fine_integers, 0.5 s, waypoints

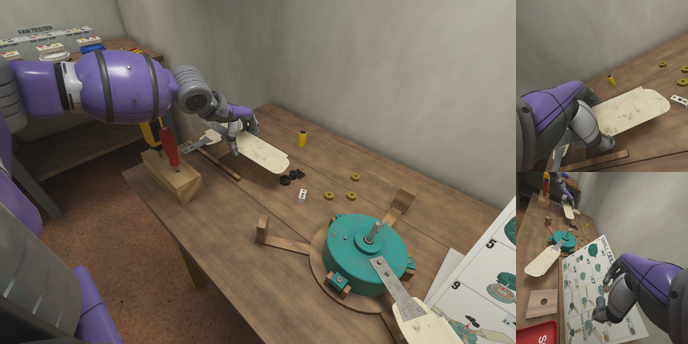R 462 -332 322, 0 0 -100, 61 79 0, 16, tips 17 25 106, 17 69 108, 6 44 74, -10 40 66. L 500 466 107, 9 -8 -99, -98 -19 -8, 60, tips 15 -9 124, 21 -88 125, 4 -82 125, -13 -82 122. Base. Head 46 43. Camera 151 60 497, 51 53 -68, 72 -70 0
46241,-33178,32186,10118,29717,53,1578,1670,2532,10615,1728,6871,10795,632,4350,7405,-987,4047,6601,50025,46612,10719,24119,-20035,1876,6042,1530,-948,12443,2106,-8752,12544,414,-8228,12454,-1257,-8193,12190,0,0,0,7966,7432

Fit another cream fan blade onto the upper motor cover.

46277,-33180,32165,10118,29714,47,1606,1664,2529,10608,1732,6861,10789,634,4309,7360,-985,4047,6611,47436,41160,11129,15648,-26571,1865,4576,1650,-2224,12357,2111,-7730,12553,417,-8160,12442,-1251,-8167,12186,8,0,0,7958,7432
